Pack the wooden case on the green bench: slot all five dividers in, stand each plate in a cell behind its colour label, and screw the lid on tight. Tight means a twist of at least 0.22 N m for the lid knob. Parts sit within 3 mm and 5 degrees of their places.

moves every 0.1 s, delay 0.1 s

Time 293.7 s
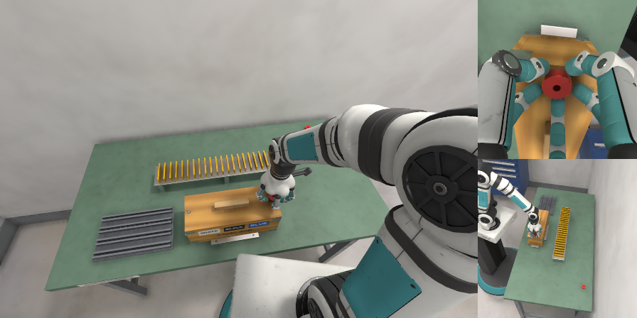C553 R532668338500600500446500416039t500473647i526492646m516522646r484522646l474491647e549532270

R501500499500460501500t500505500i496501500m498496500r502496500l505502500
R501500499500472501500t500505500i495501500l506502500
R501499499501487500500t500505500i495501500m497496500r503496500l506502499
R501499499501504500500t500500499i495501500m500500501r503496500l501501499
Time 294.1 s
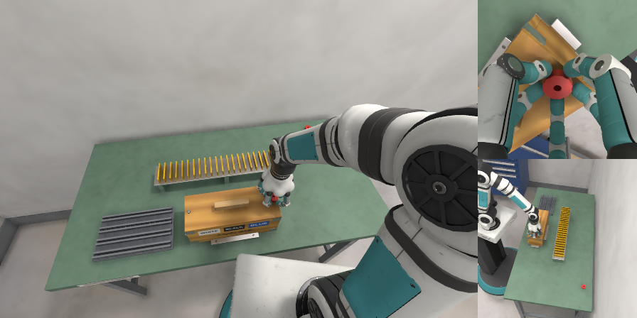C553 R532668338500600500503500400032t500477647i523493647m514520647r486519647l478493647e549532270

R501499499500521500500t500501500i499500500m499499500r501500500l503501499
R501500499500536500500t500505497i495502497m496495497r503496497l507502496
R501500499500546500500t500509497i491504495m493491495r505492495l512503495
R501499499500550500500t500510495i488505493m491489493r506489494l515504493
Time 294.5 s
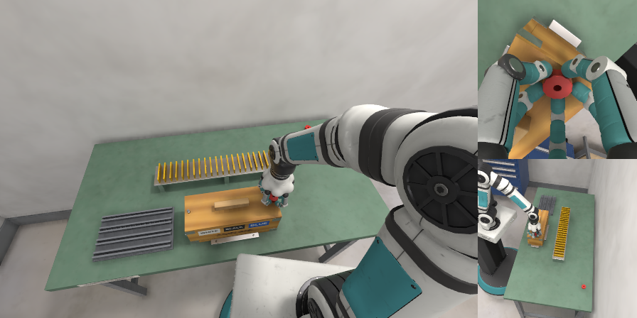C553 R532668338500600500476500403030t500477647i521492647m514519647r487519647l478493647e549531270

R501499499500552500500i489505494
R501499499500552500500
R501499499500552501500
R501499499500553501500
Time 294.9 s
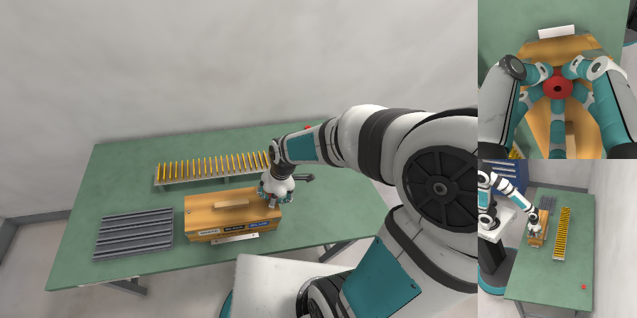C553 R532668338500600500421500439028t500479646i520493646m513519647r488518646l480493647e549532270

R501499499500553500500
R500499499500552500500
R500499499500552500500
R501499499500552500500
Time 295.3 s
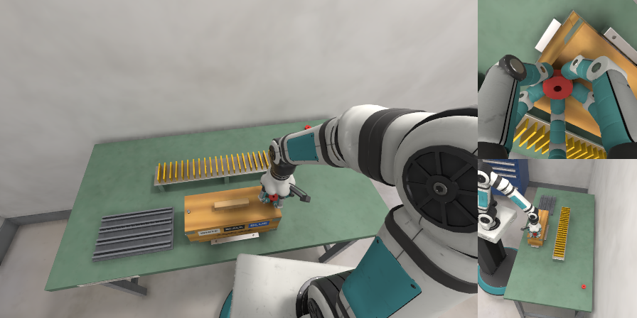C553 R532668338500600500403500524028t500479646i520493646m513519646r488518646l480493647e549532270

R501499499500552500500
R501499500500552501500
R501499500500552501500
R501499500500553500500
